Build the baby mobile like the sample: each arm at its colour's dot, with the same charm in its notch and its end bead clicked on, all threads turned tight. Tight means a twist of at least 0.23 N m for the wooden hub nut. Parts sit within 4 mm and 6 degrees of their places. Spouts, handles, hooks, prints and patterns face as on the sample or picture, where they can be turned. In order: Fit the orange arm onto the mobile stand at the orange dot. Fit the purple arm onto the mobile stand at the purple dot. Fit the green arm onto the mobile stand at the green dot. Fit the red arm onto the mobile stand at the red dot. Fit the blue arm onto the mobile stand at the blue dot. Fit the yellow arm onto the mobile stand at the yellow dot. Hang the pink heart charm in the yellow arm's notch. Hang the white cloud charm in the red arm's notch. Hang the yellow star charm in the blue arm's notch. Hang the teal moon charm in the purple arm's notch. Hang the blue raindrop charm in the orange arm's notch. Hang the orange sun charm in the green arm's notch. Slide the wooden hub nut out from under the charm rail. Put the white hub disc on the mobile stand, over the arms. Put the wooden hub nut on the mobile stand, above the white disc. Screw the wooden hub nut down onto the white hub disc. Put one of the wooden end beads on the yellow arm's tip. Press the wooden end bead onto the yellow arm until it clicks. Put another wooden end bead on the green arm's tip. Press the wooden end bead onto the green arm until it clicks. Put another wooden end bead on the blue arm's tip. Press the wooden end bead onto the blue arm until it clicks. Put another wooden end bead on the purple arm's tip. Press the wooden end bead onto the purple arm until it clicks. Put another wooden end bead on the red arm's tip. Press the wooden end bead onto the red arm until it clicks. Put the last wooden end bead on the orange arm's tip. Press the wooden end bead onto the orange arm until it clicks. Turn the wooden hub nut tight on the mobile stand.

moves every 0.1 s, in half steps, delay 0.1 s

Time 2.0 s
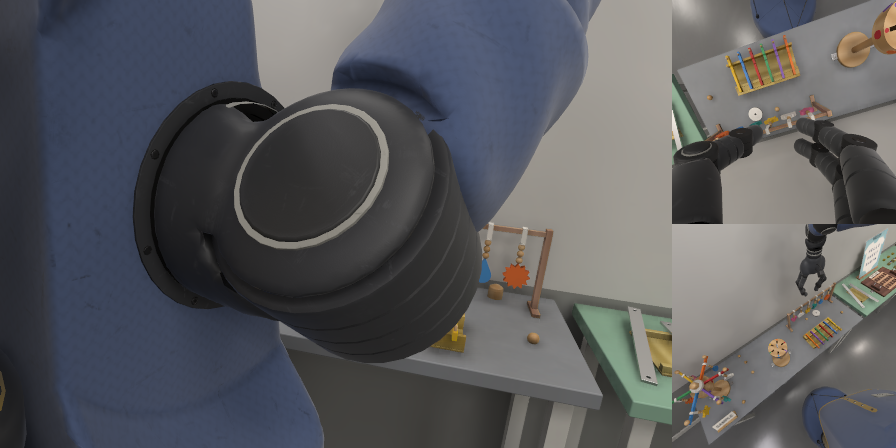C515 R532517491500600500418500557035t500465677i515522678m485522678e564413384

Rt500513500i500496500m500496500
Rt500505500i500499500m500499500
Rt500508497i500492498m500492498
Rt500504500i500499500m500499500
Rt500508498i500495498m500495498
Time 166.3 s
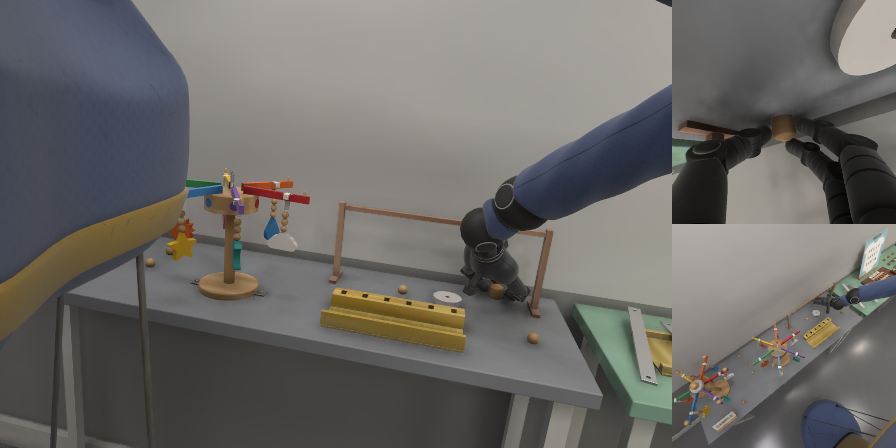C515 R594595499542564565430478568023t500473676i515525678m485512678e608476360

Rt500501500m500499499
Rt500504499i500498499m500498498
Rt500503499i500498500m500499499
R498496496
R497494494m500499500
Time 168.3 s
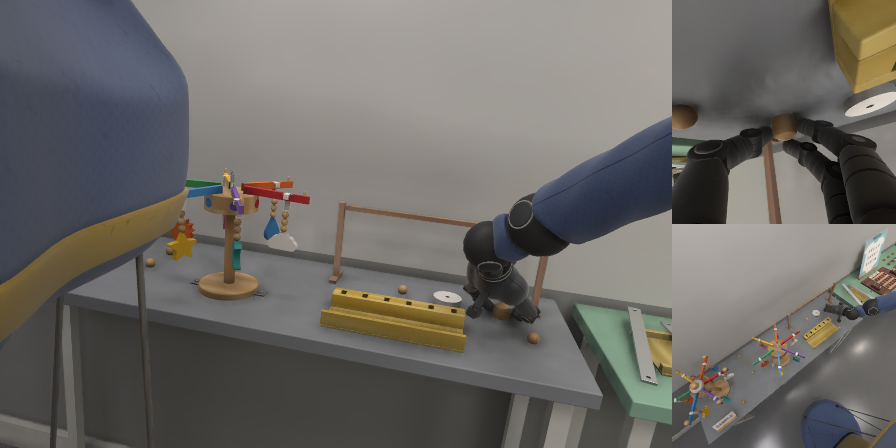C515 R588595473542564565430478568019t500475676i515524678m485509677e612473342

R498498498t500499500i500501500m500501500
Rt500498500i500503500m500503500
Rt500496500i500504500m500504500
Rt500495500i500505500m500505500
Rt500493500i500507500m500520501
Rt500497500i500504500m500522500
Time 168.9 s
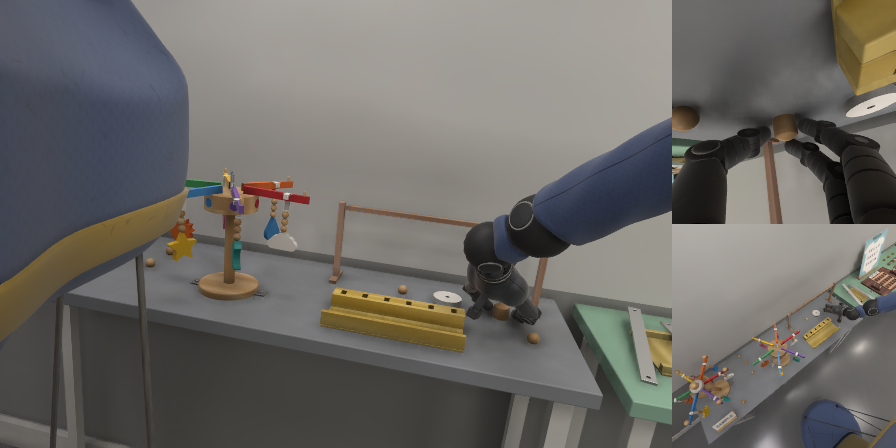C515 R588596473542564565430478568026t500471677i515528678m485512677e612473342

Ri500501500m500515500
Rm500505500
hold
hold
R496494496
R493488491
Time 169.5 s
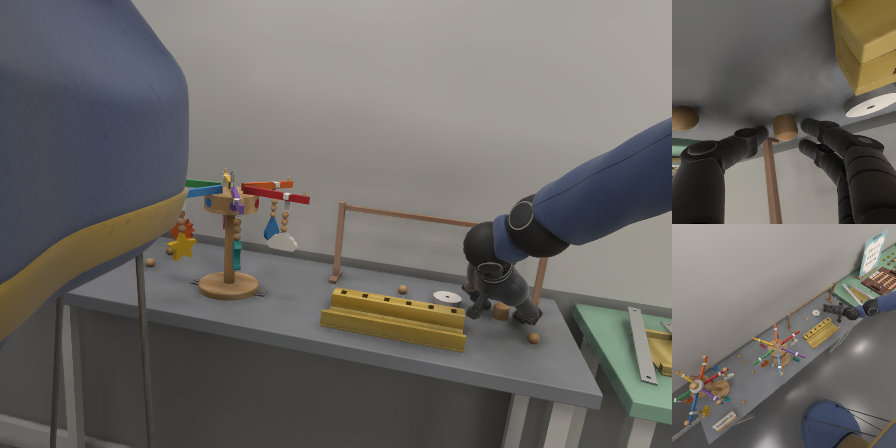C515 R588595472542564564430478568040t500468676i515531678m485531678e612473341

R489480487496500502500
R487474487492500505500e505478492
R491470489483500511500e504468502
R495466494479500514500e503464508
R496464496472500518500
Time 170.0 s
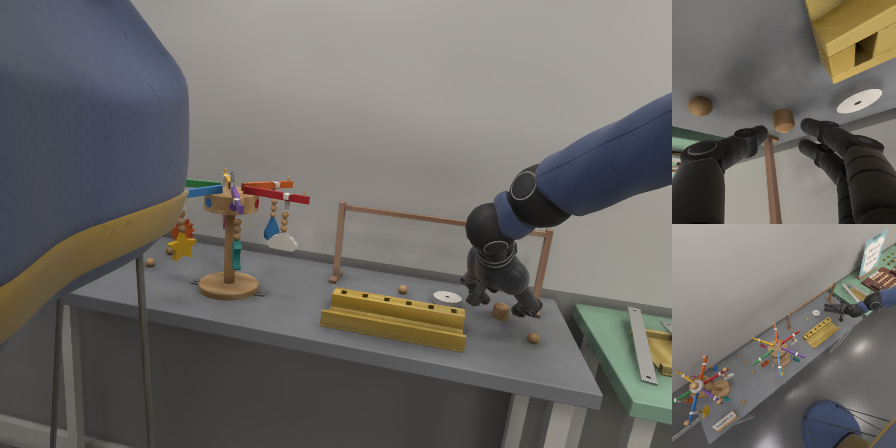C515 R586590470538571559431480569040t500468676i515531678m485531678e613469340

R498462500466500521500
R502460502462502525500
R504460502462502525500
R502462502462502523500
R500470502470502518500
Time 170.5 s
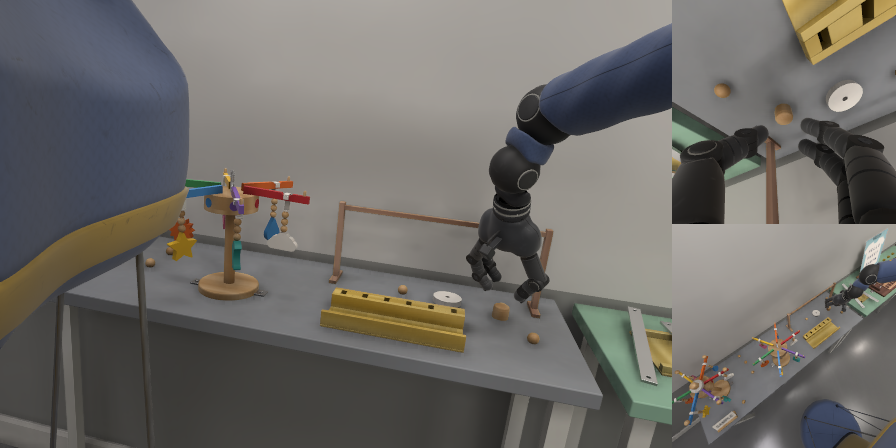C515 R586582469521592533434488574040t500468676i515531678m485531678e613460350

R498478502479502510500
R500488498490500505500
R498492500496500502500
hold
hold
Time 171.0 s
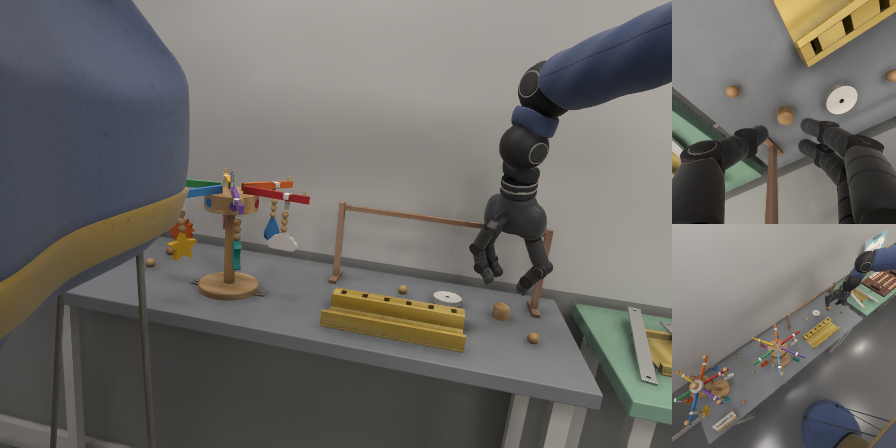C515 R586579469516596525435491575040t500468676i515531678m485531678e612459354

hold
Rt500493503i500507503m500507503
Rt500478506i500524505m500526506
Rt500456504i500545503m500540504
Rt500450497i500548498m500549497
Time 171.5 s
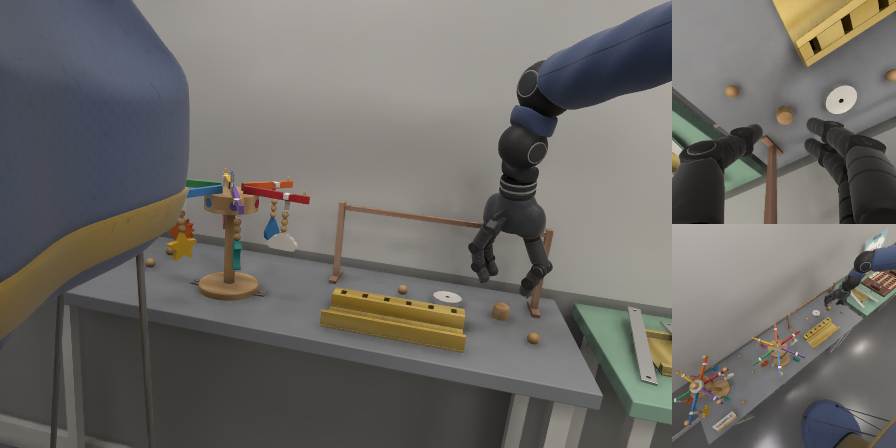C515 R586579470516596524435492575086t500445683i515554683m485554684e612459355

Rt500466496i500532496m500536495
Rt500482495i500519495m500521495
Rt500491497
hold
Rt500502499i500498499m500497499
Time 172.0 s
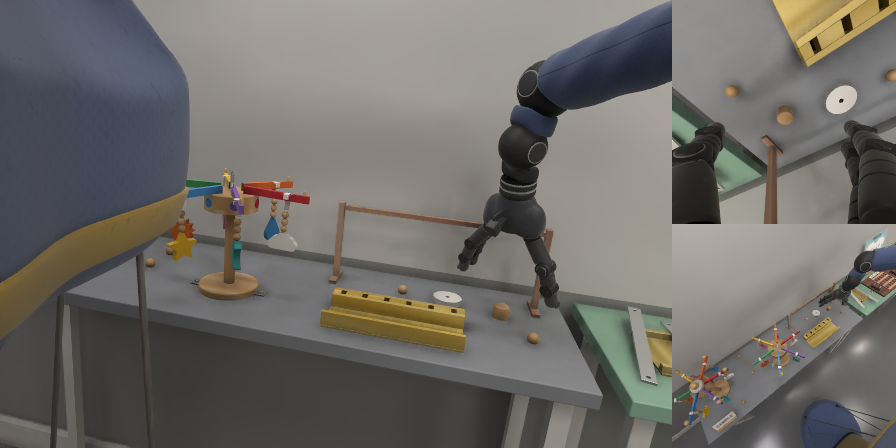C515 R586579470516596524435492575152t500407677i515590678m485590678e612459355

R496498500500502500500t500512500i500488500m500488500
R494498499t500512500i500488500m500488500
R490498501498506500500t500511500i500489500m500489500
R488498505496508502500t500508500i500489500m500489500
R483500507496510502500t500507500i500489500m500489500
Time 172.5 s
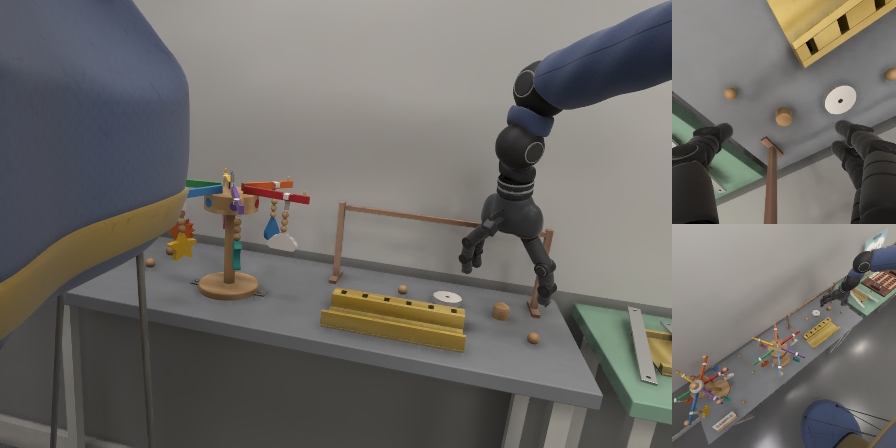C515 R585579470516596523437492577131t500422677i515575678m485575678e612459356

R481500506496512502500t500506500i500489500m500489500e493498532
R479500506496512502500t500506500i500489500m500489500
R481498508496512502500t500507500i500489500m500489500
R481500506496512502500t500508500i500488500m500489500
R481502508496512502500t500509500i500488500m500489500
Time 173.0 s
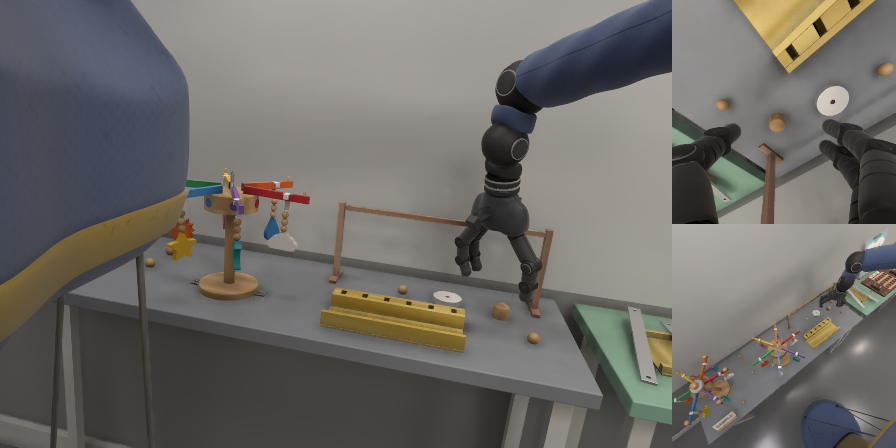C515 R580580472517597517447494584100t500434677i515556678m485557678e609459366

R481502508496512502500t500509500i500488497m500489498
R481500508496512502500t500509500i500490494m500489494
R481500508496512504500t500509499i500495496m500495497
R481500506496512504500t500509500i500498497m500497496
R479500506496512502500t500511494
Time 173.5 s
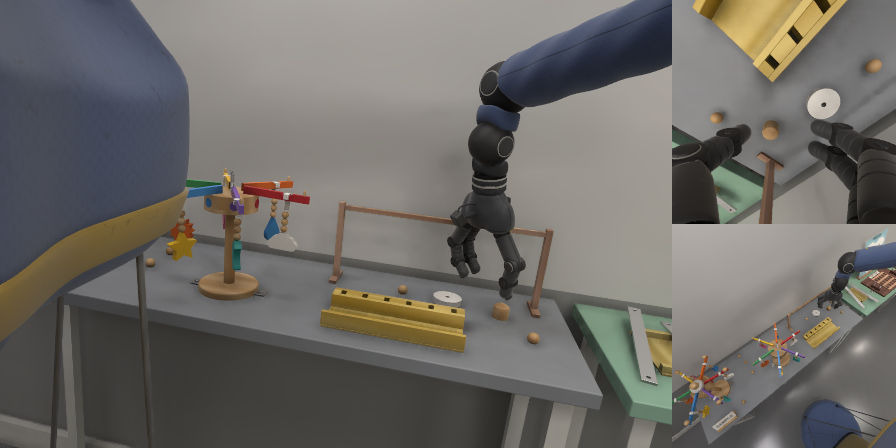C515 R577582474516598512456496590074t500446677i515543673m485544674e607460372

R481500506496512502500t500501500i500498499m500497498
R481502508496512502500t500501500i500500499m500500499
R481502508496512504500t500502500i500499500m500499500
R483500507496512504500t500507498i500498500m500498500
R483500507498512502500t500502500i500500499m500501500
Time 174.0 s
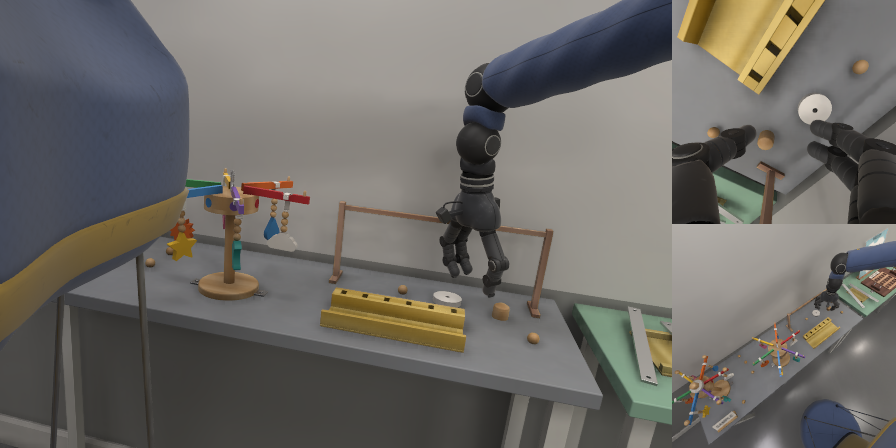C515 R572583477514599506467499594064t500455674i515541672m485541672e604461380

R485500507498508502500t500502500i500498499m500499499
R490502503498506502500t500503500m500498499
R494504501i500498500
R496504500500502500500
R498504498
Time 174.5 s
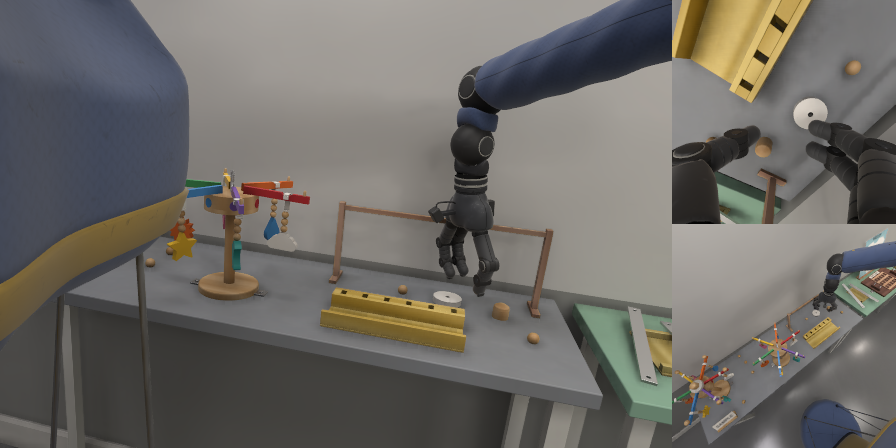C515 R570585478513599504472500596058t500458674i515539671m485539671e603462383

R498504498t500496501i500503501m500503501
R498506498t500499500i500501500m500501500
R498504500t500501500i500499500m500499500e497500506
R498504500
R498502500
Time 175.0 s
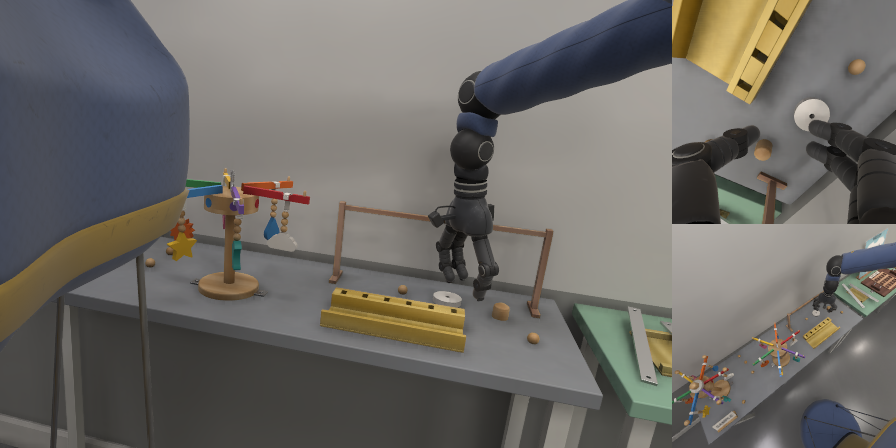C515 R570587478513599504472500596059t500458674i515539672m485540671e602462384

R498502498
hold
R498498498
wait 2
R498500500
R498506502t500503500i500498500m500498500
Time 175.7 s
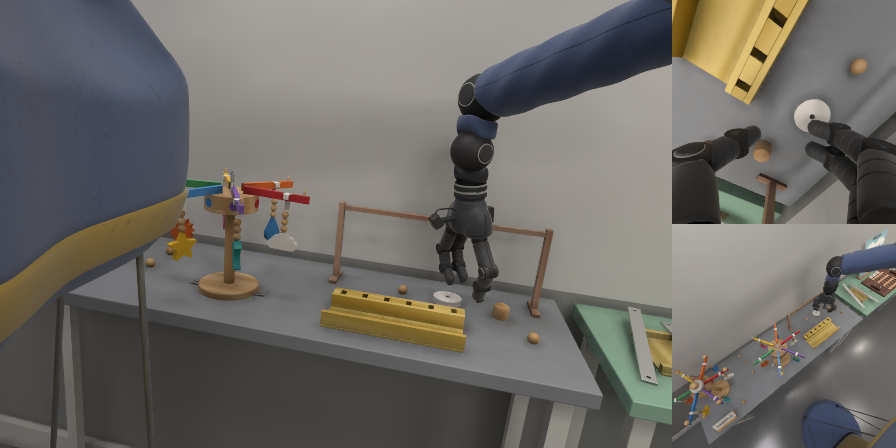C515 R570587478513599504472500596058t500459674i515539672m485539671e602463384

R498516502t500507498i500496499m500495499
R500522504i500496499
R500524504t500504499i500497499
R498522504t500492497i500507501m500507501
R498518500t500491498
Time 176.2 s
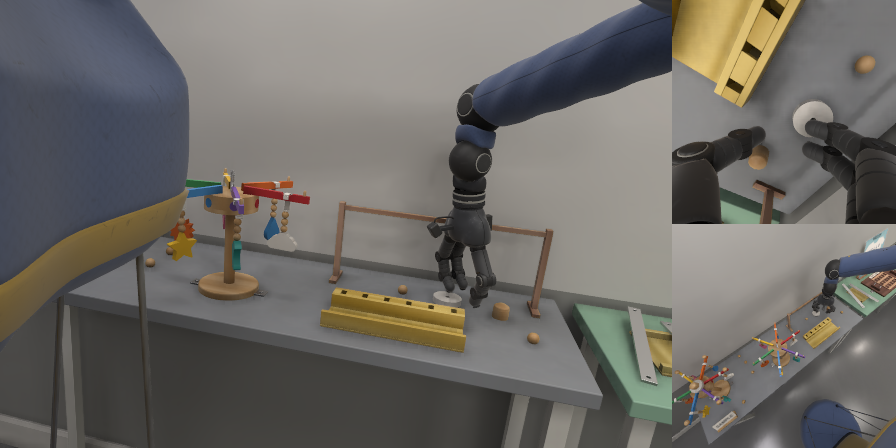C515 R571592479513599504472500596047t500465673i515535671m485535670e601465385

R498512496500500500500
R501506490500500502500
R502506482
R505506470498500504500i500503502
R505506460495500506500
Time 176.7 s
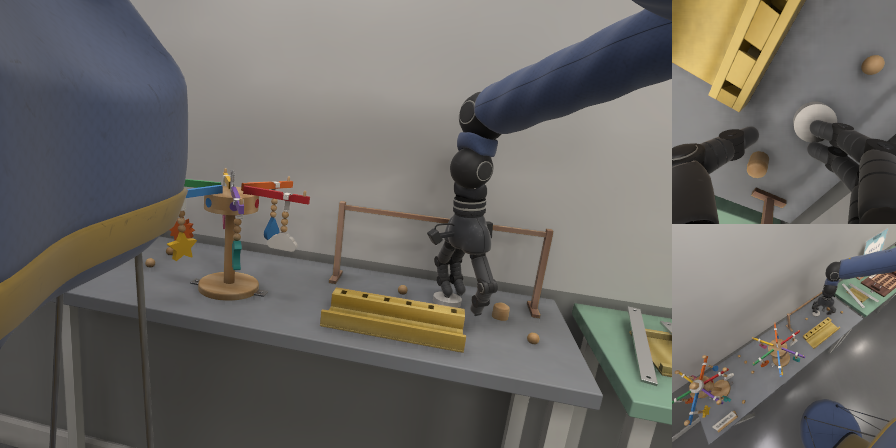C515 R571595477512599505472499596063t500456671i515542671m485542672e603467382

R506506456495500508500
R505506460495500506500e510498475
R505506468496500504500i500500502
R502506478
R499504488496500500500i500499503
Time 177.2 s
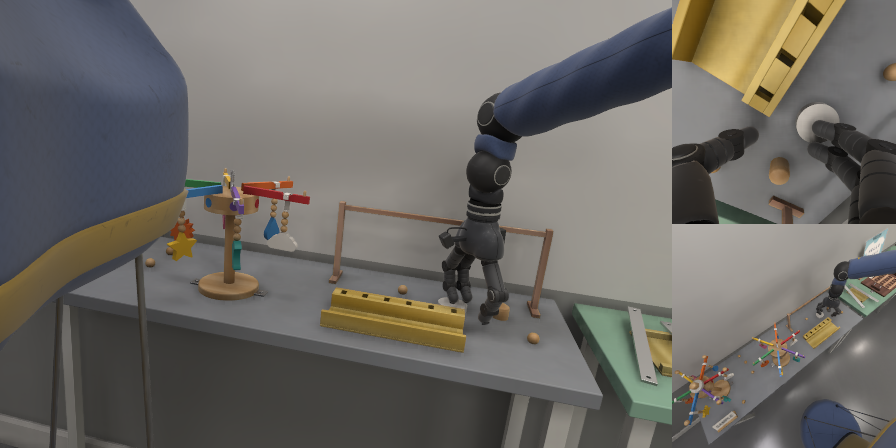C515 R572595469505600504473498596064t500456671i515544671m485542672e606466375

hold
Ri500499503
R498506496i500499502
Ri500500502
hold
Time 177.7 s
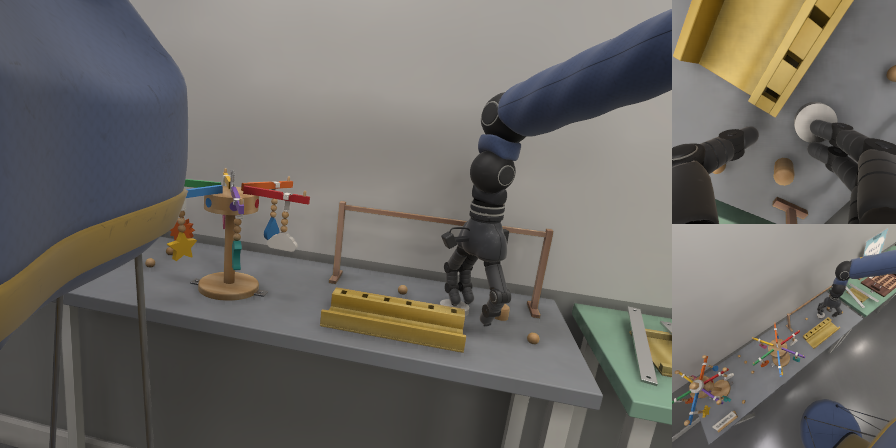C515 R572595468504600503473498596063t500456671i515542672m485542672e606466374

hold
R498502496i500502502
R498496498496498498500
R494490505496490500500i500502501
R487482513496480500500
R480478522498472502500i500501499
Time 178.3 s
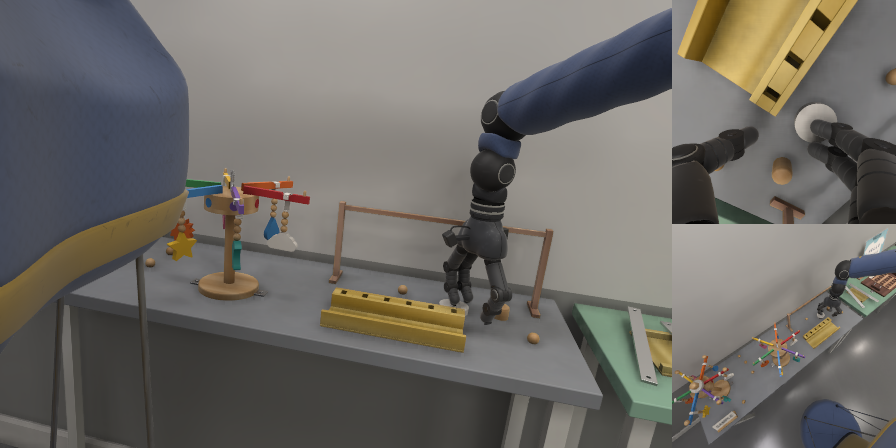C515 R571594469504600502466499594064t500456671i515543674m485542672e606465375

R476480526498466504500i500500499
R478486524498468504500i500499499
R482490521498474502500
R487494515498482502500
R491496507498490502500
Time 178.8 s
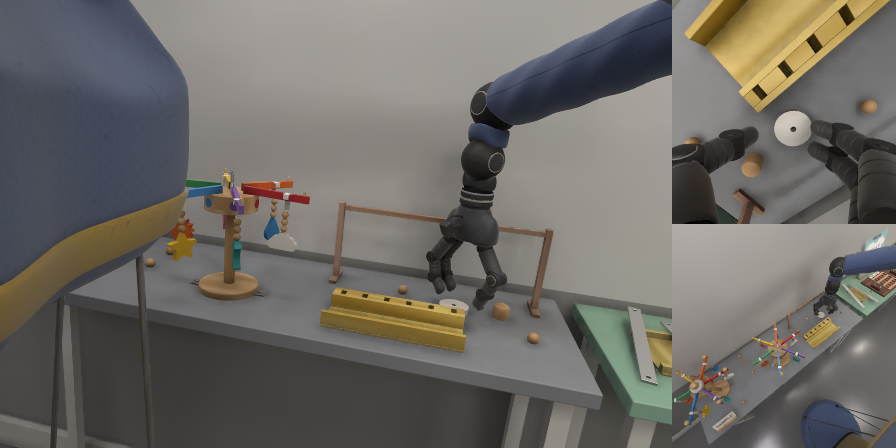C515 R567591475500600500443500582063t500456671i515543673m485542672e603464382

R496496504500494500500
hold
hold
R498496500500500500500
hold
hold
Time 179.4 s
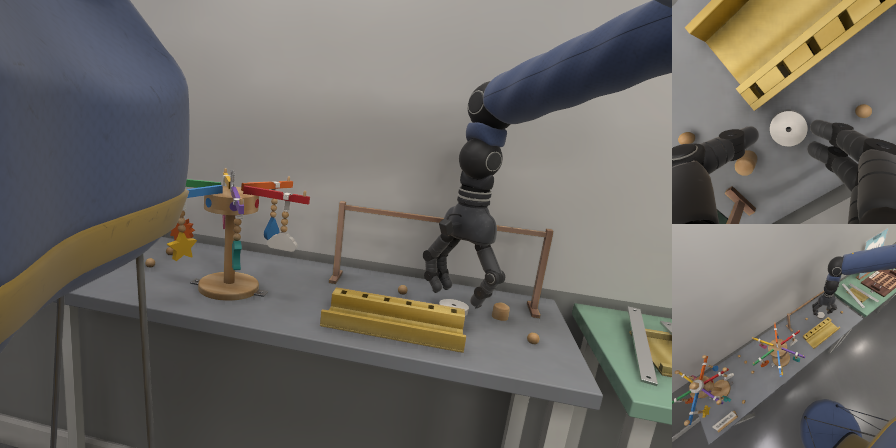C515 R566591476500600500441500581063t500456671i515543673m485542672e603464383

hold
R496500500e497498506
R496504502
R494510503
R494518503
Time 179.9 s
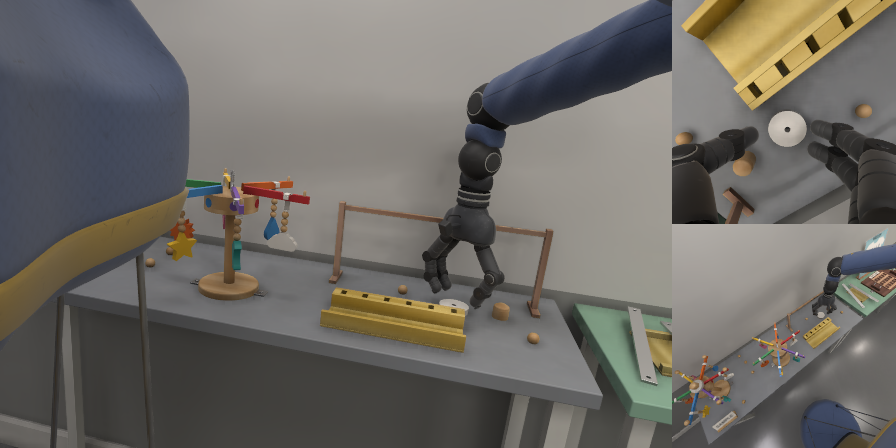C515 R566592477500600500441500581063t500456671i515543673m485542672e602464383

R496522504
R496522504t500502498i500496494m500496494
R496522500t500505492i500495493m500495493
R498520498t500505492i500496492m500496492
R498516498i500496492m500496493
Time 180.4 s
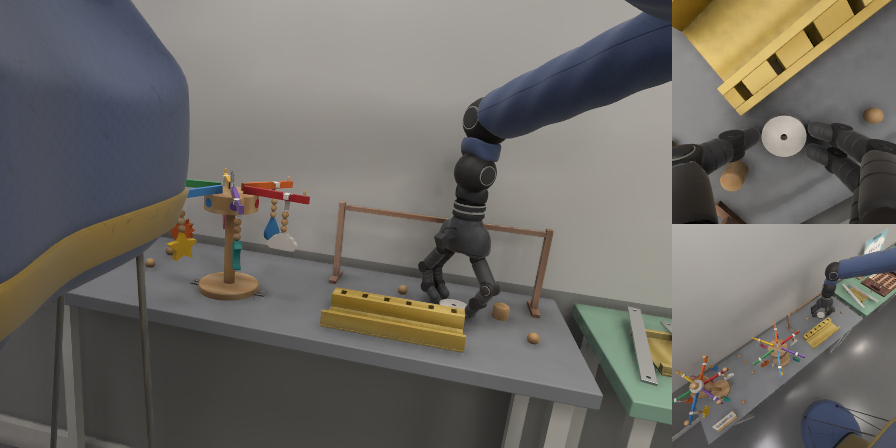C515 R565598477500600500441500581055t500460666i515538667m485537666e601467385

R498512500t500501497i500496494m500496495
R498508500t500501498i500495497m500495498
R496508500t500501500i500495499m500496499
Rt500500504i500500499m500500499
Rt500503504i500500499m500500499
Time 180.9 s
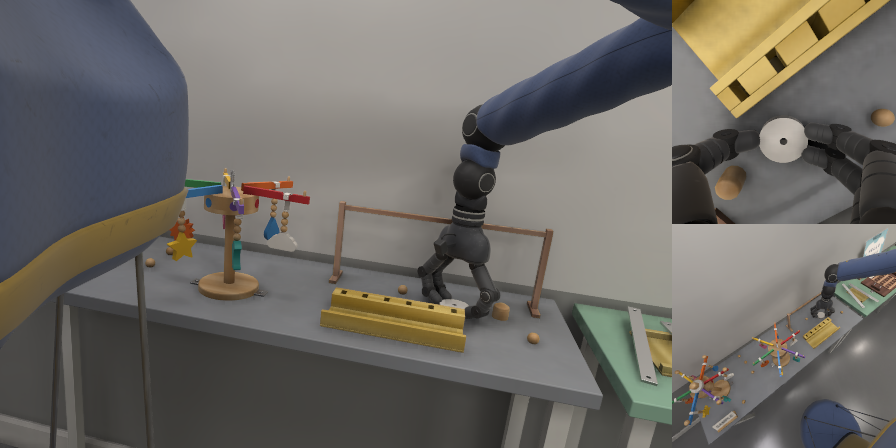C515 R566601478500600500441500581049t500460661i515532660m485532660e601469386

hold
Rt500505499i500497500m500497500
Rt500505498
hold
hold
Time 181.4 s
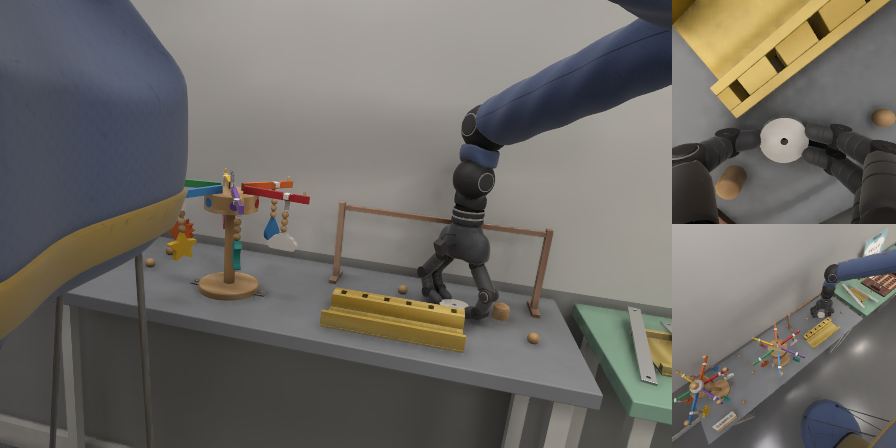C515 R566601478501600499441501581048t500462661i515533660m485533660e600469387

Ri500497500
hold
R496502498
R496498498
R496488498
R494476497
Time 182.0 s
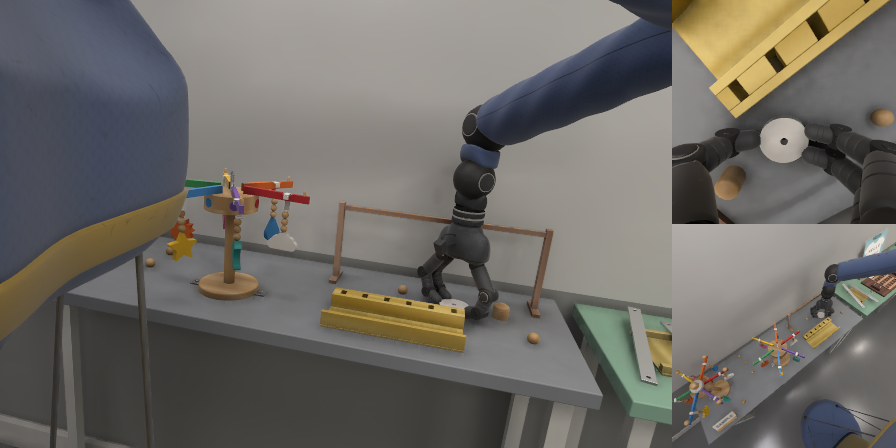C515 R566601478500600500441500581048t500462661i515533660m485533660e601469386

R486456495500498500500
R472442494500496500500e504472498
R455430490500494500500
R435422486500490500500
R417418485500488500500
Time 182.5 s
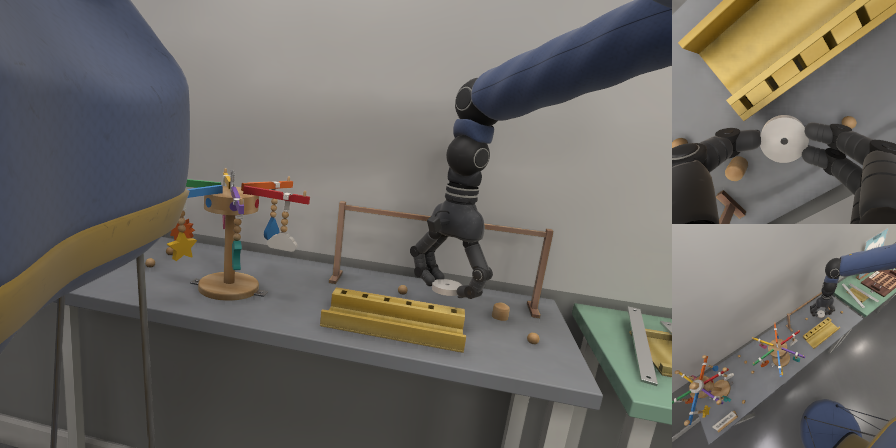C515 R557586476500600501437499578048t500462661i515533661m485533660e602462385

R407416482498486500500
R403416480498486500500e490466527
R401414481498486500500
R401414481498484502500
R401416481498484502500
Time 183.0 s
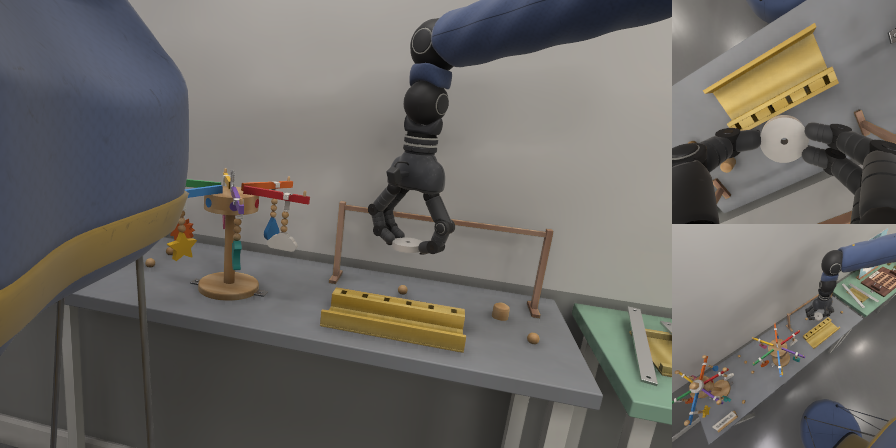C515 R535566472501600501429500570048t500462661i515533661m485533660e600455389

R401416483498486500500
R399418489498486500500e467462555
R398424501498488502500e460456563
R394434515498488502500e452456572
R393450529498490500500e443456581
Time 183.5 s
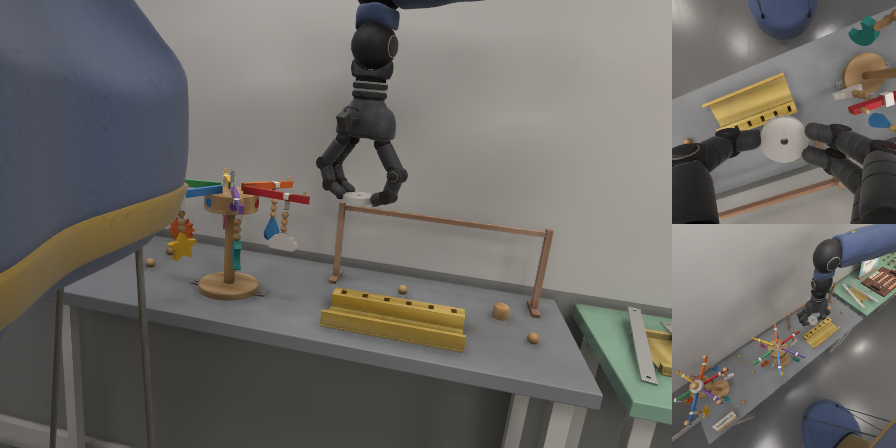C515 R509545470500600501421499561048t500462661i515533661m485533660e593445402

R394462537498490500500e429428584
R394466545498490502500e413386583
R392474547500488502500e397374579
R389478549500486500500e397406575
R387480549500484500500e401452574
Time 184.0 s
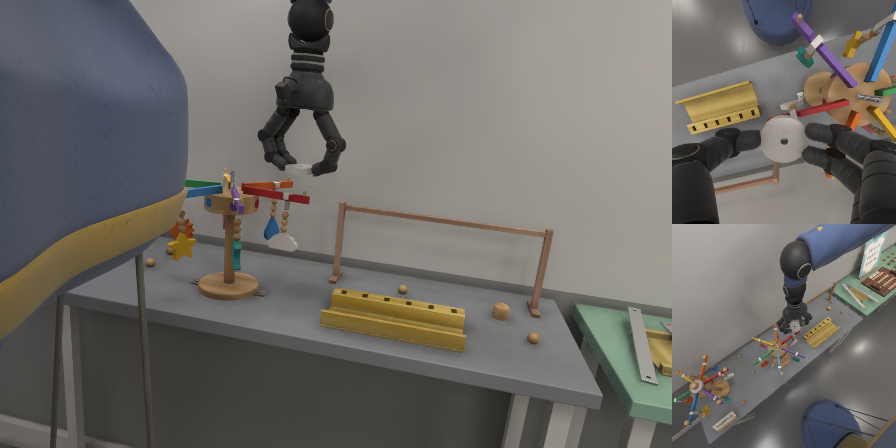C515 R479537482501600500414501551048t500462661i515533661m485533660e565416429

R392488545500484502500e406462564
R404490540502486502500e411462553
R427496530502488502500e432480538
R450502518502492502500
R473508508
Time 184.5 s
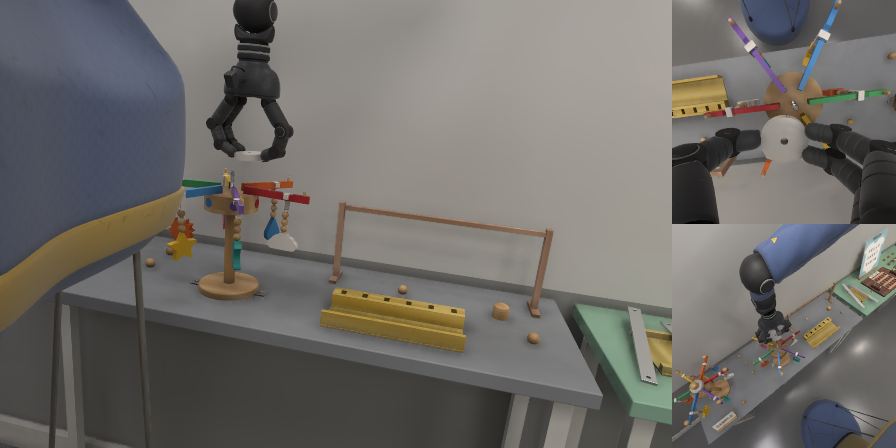C515 R458536491500600499409501541048t500462661i515533661m485533660e546409441

R490510501
R496508500
R498504498
R496502498
hold
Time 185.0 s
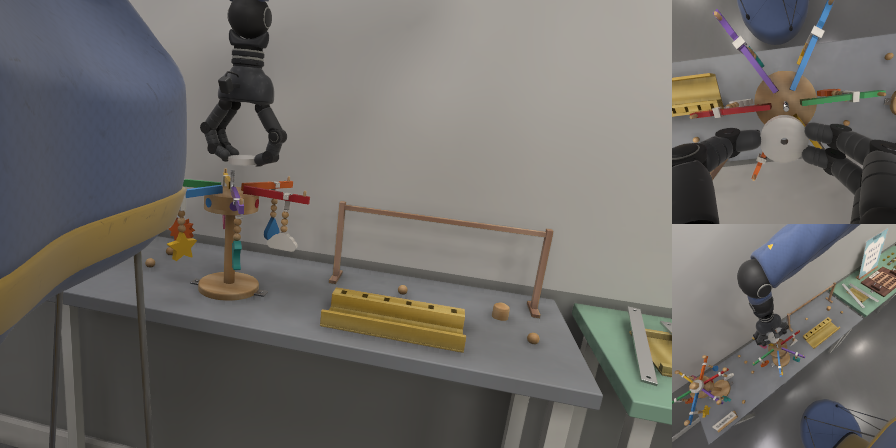C515 R456538492500600500409500541048t500462661i515533661m485533660e544411443

hold
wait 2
R497498494
R493498489
R490500481
R488500475
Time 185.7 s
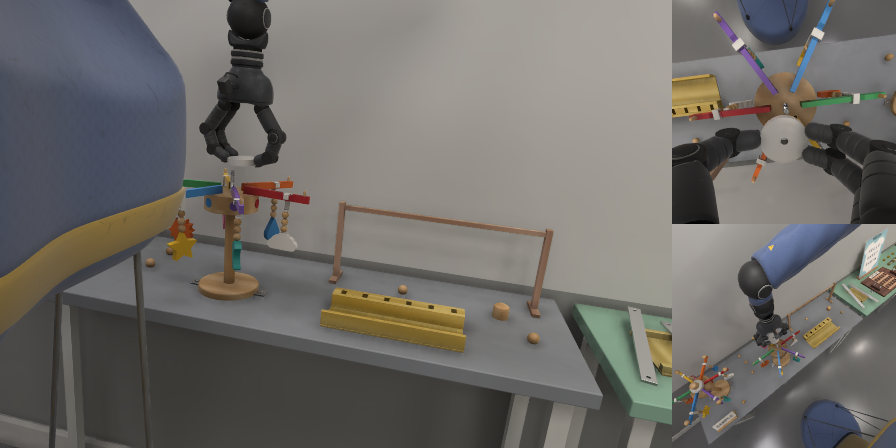C515 R455538491499600500409499541048t500462661i515533661m485533660e544411443

R486502473
R486502475
R488504479
R491506485
R495508492
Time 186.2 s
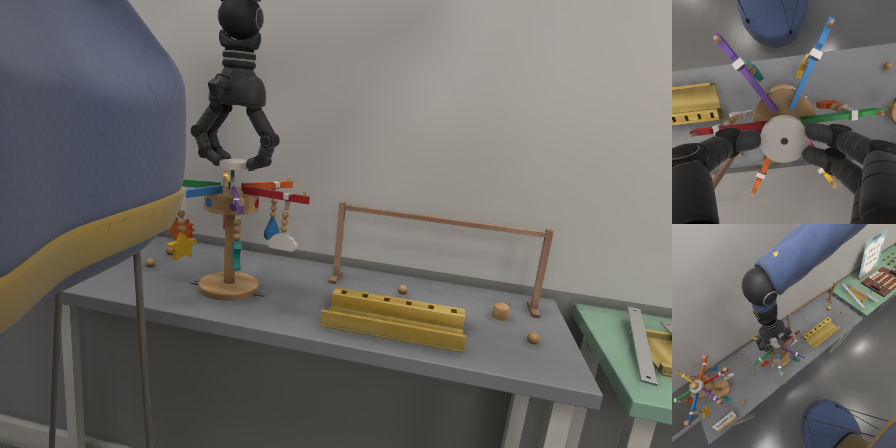C515 R453539485500600500409499541048t500462661i515533661m485533660e544412443

R496510498
R498514500
R498522498e495512506
R498522498
R498518500
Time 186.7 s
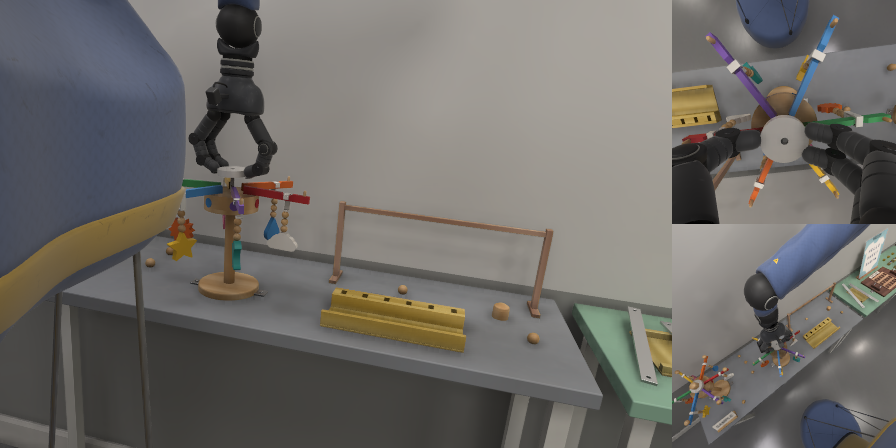C515 R452543484499600500409500541048t500463661i515533661m485533660e544414444

R500514498
R498508498
R498502498
hold
hold
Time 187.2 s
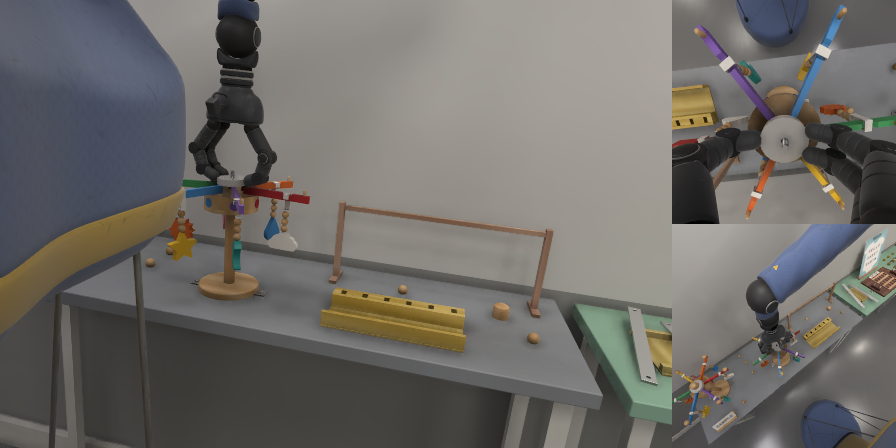C515 R452547484500600500409499541048t500463661i515533661m485533660e543416445

hold
hold
hold
Rt500503499m500498500
Rt500501500i500499500m500499500
Rt500499501i500501500m500501500
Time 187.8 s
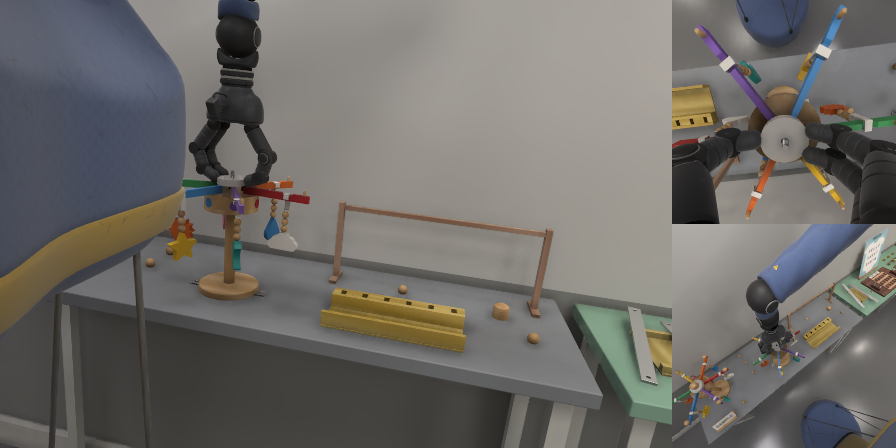C515 R452547484500600500409499541048t500463661i515533661m485533661e543416445

Rt500498503i500502501m500502501
Rt500497504i500503502m500503502
Rt500497504
Ri500501502
hold
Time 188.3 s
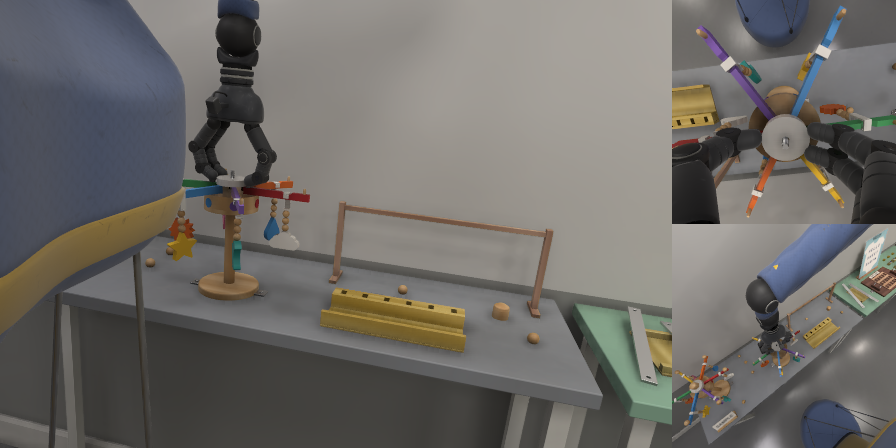C515 R452546484500600500409500541052t500462664i515537663m485536663e543416445

Rt500496501
hold
R498502498t500496500
R498496498
R500488498t500498500
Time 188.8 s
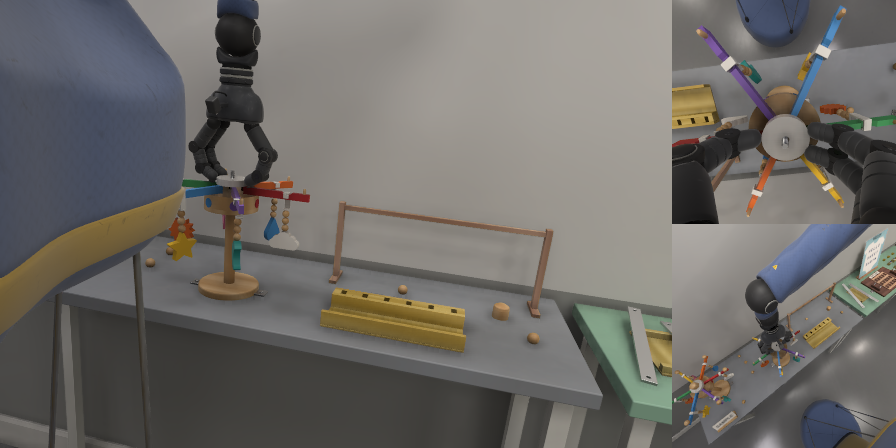C515 R453546484500600500409500541053t500461664i515537664m485536663e543416445

R504474498t500499499
R514462497t500504497i500496496m500496497
R537456495t500507495i500495497m500495498
R565458496m500495498e552474456
R593468494i500497499e567478444
